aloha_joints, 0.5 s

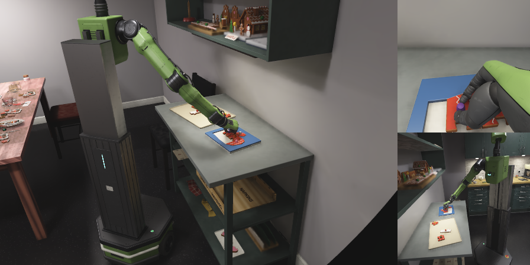R joints -27 47 48 15 110, 251 -613 35, 48 26 -84, 46 -89 -1, 7, tips 15 30 124, 16 60 126, 7 44 70, -10 41 62. Torso joints 931. Base. Camera -1269 -1046 835, 82 34 -45, 36 -93 -5
[-0.470, 0.829, 0.839, 0.268, 1.926, 0.07, 0.015, 0.030, 0.124, 0.016, 0.060, 0.126, 0.007, 0.044, 0.070, -0.010, 0.041, 0.062, 0.931, 0.000, 0.000, 0.000]

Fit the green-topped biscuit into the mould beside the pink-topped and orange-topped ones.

[-0.620, 0.949, 1.202, -0.203, 2.197, 0.15, 0.015, 0.026, 0.124, 0.015, 0.068, 0.125, 0.007, 0.044, 0.072, -0.010, 0.040, 0.065, 0.931, 0.000, 0.000, 0.000]
